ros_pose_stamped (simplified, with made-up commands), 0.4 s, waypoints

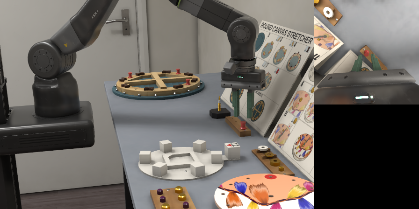R 582 -327 62, 0 0 -100, -81 59 0, 26. Base. Camera 161 -1666 488, 13 95 -27, 99 -15 -5
pose: {position: {x: 0.5816, y: -0.3269, z: 0.0624}, orientation: {x: -0.455, y: 0.890, z: 0.001, w: 0.000}}
gripper: {position: 0.0263}
base: {forward: 0.0000, left: 0.0000, turn_left: 0.000}

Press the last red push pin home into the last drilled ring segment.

pose: {position: {x: 0.5813, y: -0.3270, z: 0.0498}, orientation: {x: -0.455, y: 0.890, z: 0.001, w: 0.000}}
base: {forward: -0.0001, left: 0.0000, turn_left: 0.000}
